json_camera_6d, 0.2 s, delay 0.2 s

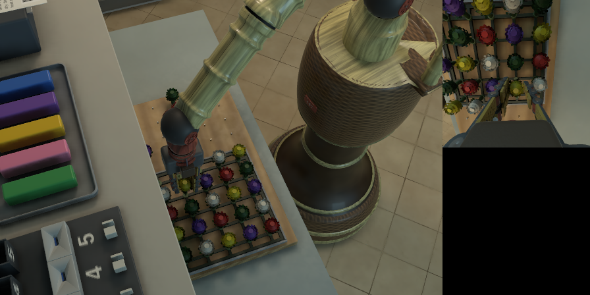R -94 96 1303, -2 51 86, -94 29 -20, 33. Camera 1272, 2 -51 -86
{"arm": {"position": [-0.094, 0.096, 1.303], "rotation": [0.345, 0.811, -0.472, -0.938, 0.286, -0.195], "gripper": 0.033}}

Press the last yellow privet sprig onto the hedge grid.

{"arm": {"position": [-0.094, 0.097, 1.306], "rotation": [0.345, 0.811, -0.473, -0.938, 0.285, -0.195], "gripper": 0.025}}
